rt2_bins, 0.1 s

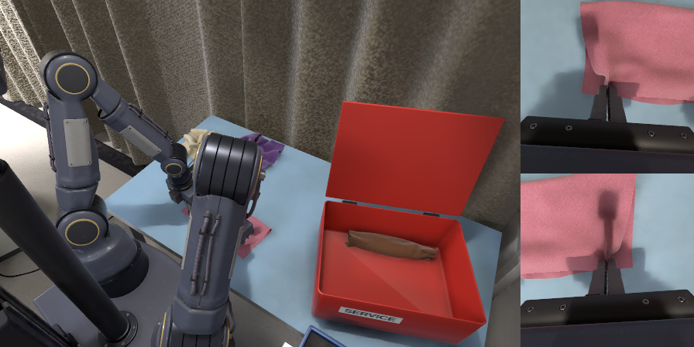R 337 -35 34, 6 0 -100, 2 -100 0, 2. L 334 161 34, 7 -1 -100, 1 -100 1, 2. Base. Camera -23 -434 868, 53 45 -72, 65 -76 0

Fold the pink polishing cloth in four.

0 128 128 128 128 128 128 255 128 128 128 128 128 128 255 128 128 128
